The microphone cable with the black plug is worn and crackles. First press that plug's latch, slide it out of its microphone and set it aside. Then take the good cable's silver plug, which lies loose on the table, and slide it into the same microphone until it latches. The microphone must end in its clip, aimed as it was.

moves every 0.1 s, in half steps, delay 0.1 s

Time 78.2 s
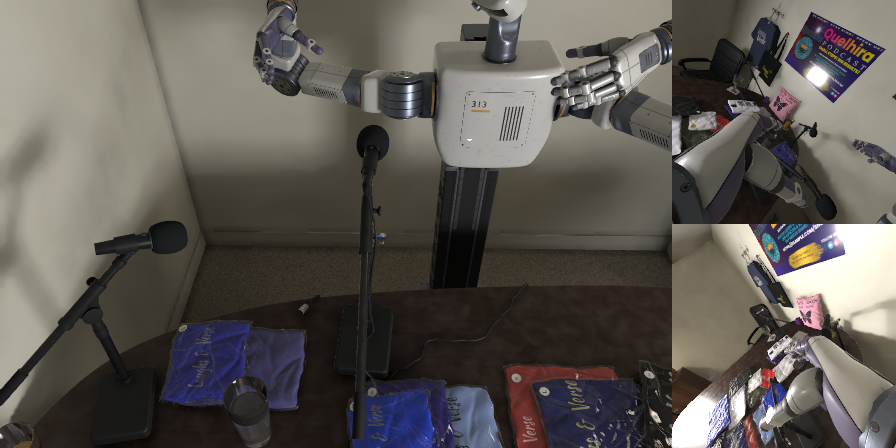C542 R475633518556540428419507441096t515488623i521606624m504606625r487607622l472604602e462686607 L594619472418538543546498589096t515512623i521394624m504394625r487393622l472396602e688672483

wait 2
Li501500500r500511501l500502501
Li502500500m501500500r500542494l502524507
Li502500500m502500500r502563467l506554496
Lr503549448l507560468
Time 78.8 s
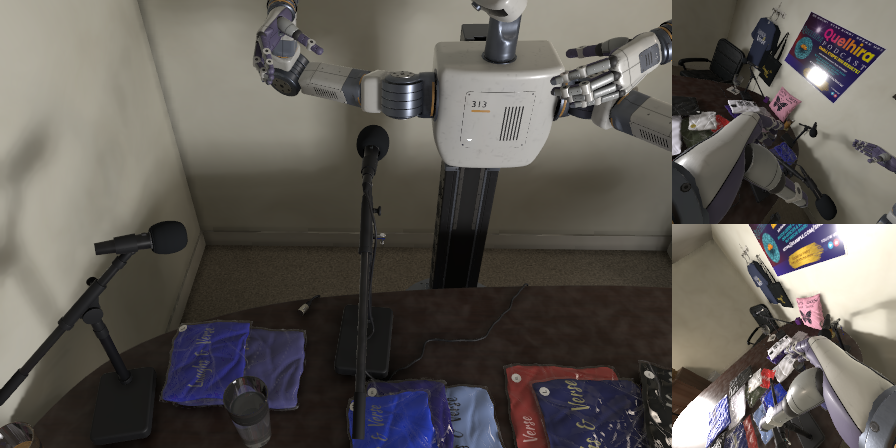C542 R475633518556540428419507441096t515488623i521606624m504606625r487607622l472604602e462686607 L594619472418538543546498589096t515512623i523395624m505394625r488439612l474425609e688672483

Ll505537455
Ll501510466
hold
Lr500500498l500498495
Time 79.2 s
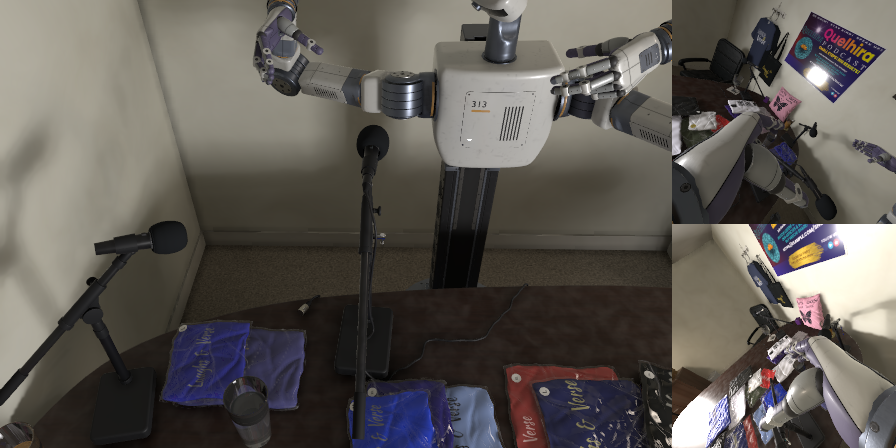C542 R475633518556540428419507441096t515488623i521606624m504606625r487607622l472604602e462686607 L594619472418538543546498589096t515512623i523394624m506394625r490460570l478462563e688672483

Lr500499496l501499497
Ri501500500r500489501l500498501
Ri502500500m501500500r500458494l502476507 Lr500500498l500500499
Rm502500500r502437467l506446496 Lr500500499
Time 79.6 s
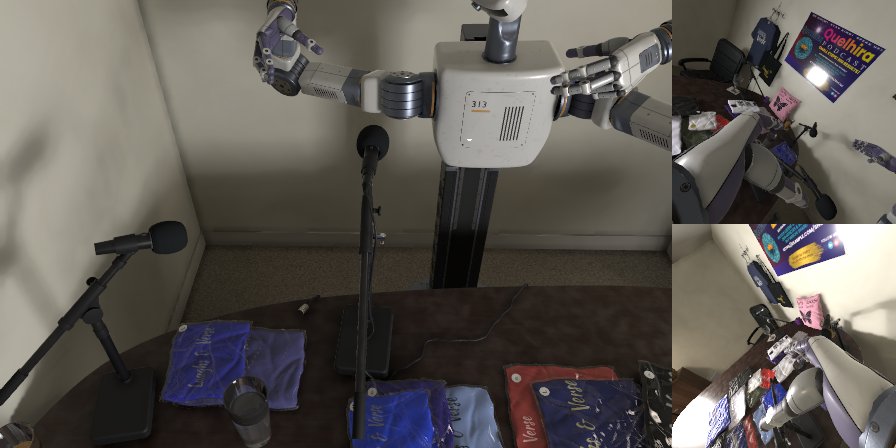C542 R475633518556540428419507441096t515488623i522605624m504606625r487588622l472597606e462686607 L594619472418538543546498589096t515512623i523394624m506394625r490460567l479461560e688672483

Rm502500500r503451448l507440468
Ri501500500l505463455
Rl501490466
hold
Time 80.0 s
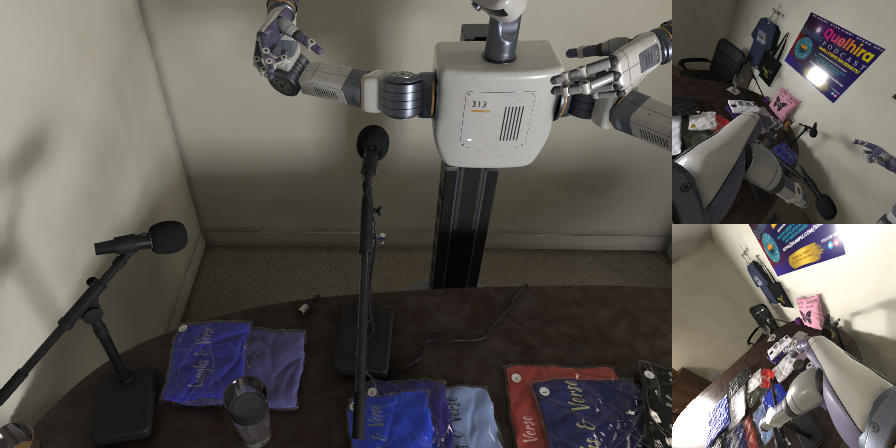C542 R475633518556540428419507441096t515488623i524605624m506606625r490539571l479538566e462686607 L594619472418538543546498589096t515512623i523394624m506394625r490460566l479461560e688672483

Rt500501500i500499500m500499500r500501495l500501494 Lt500499500i500501500m500501500
R503508496508500497500t500512501i500485501m500488500 L489512505492502503500t500488501i500515501m500512500
R507520493523500495500t500512501i500485501 L472532512478504509500
R512532490533502493500t500514501i500488500m500488500 L457548518468504514500t500486501i501512500m500512500
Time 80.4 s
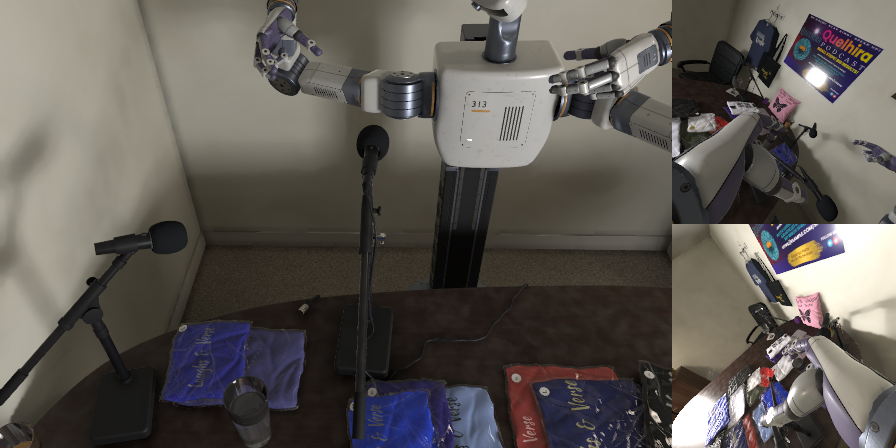C542 R476635518557543430419512442082t515498624i524592626m506597625r490540566l479539560e462684607 L592621473418538542547504588082t515503624i523407625m506404625r490460566l479461560e688675482

R512536486538502491500t500513500i500489500m500488500 L453552517463504517500t500489500i501511500m500512500
R512536486538502491500t500513500i500488500m500488500 L453552519463504517500t500488500i500512500m500512500
R512534488538500491500t500511500i500494500m500488500 L455552520463506515500t500488500i500512500m500512500
R512536488538500491500t500504500i500495500m500495500 L455552520463506515500t500488500i500512500m500512500
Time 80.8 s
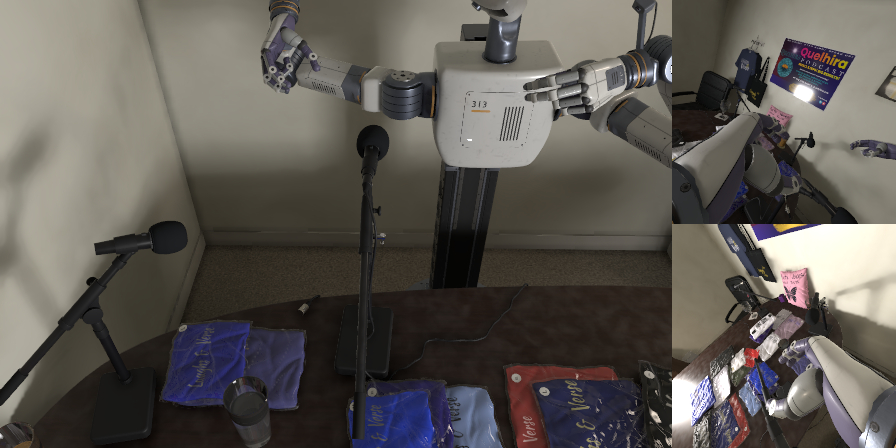C542 R478642515559556442420530448053t515513624i524580625m506582625r490540566l479539560e460676604 L583631476415539535547531583054t515488624i524421625m506418625r490460566l479461560e687687482

R512536488538500491500t500503500m500495500 L453552519463506515500t500490500i500510500m500512500
R510538485538502491500t500501500i500498500m500498500e501452490 L453554519463504515500t500491500i500505500m500505500
R510536485538500491500t500508499i500495499m500495499r500500498l500501498e510442501 L453554519463504515500t500497500i500503500m501505500
R512540486538500491500t500503500i500498500m500498500r500500499l500501500e515436506 L453556519463504517500t500497500
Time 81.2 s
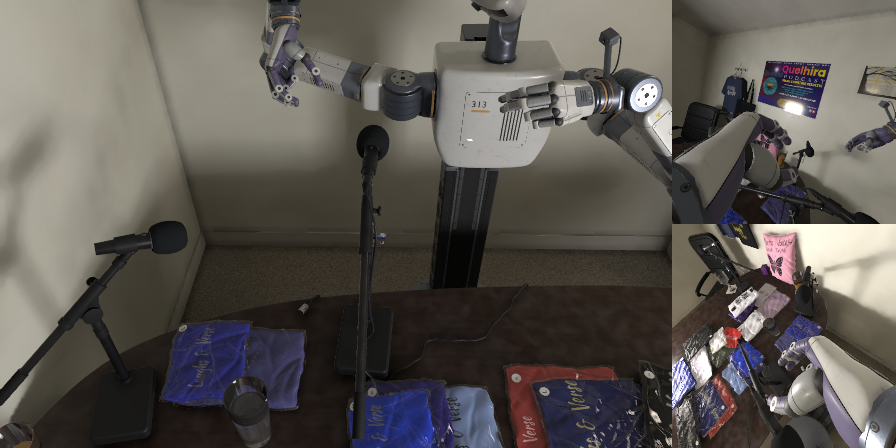C542 R480650513562566457422547459045t515517624i524576625m506577625r490540566l478539559e460667601 L573642479412538528546555570033t515477625i524431625m506429625r490460566l479461560e683699482

R512540488536500491500t500499500i500501500m501500500r500500501e511442494 L450556521465506517500t500498499i500502499
R510544485536500491500t500497500m500502500r500500501e508450487 L447560519465506519500t500492498i499504499m500504499r500500498l500500498
R509546483536500489500t500498500m500501500e509448483 L445562518465504519500t500497500i500501500m500502500r500500499l500500499
R509550481538500489500e505450477 L443566520465504519500t500495499i500502500m499503499r500500498l500500499
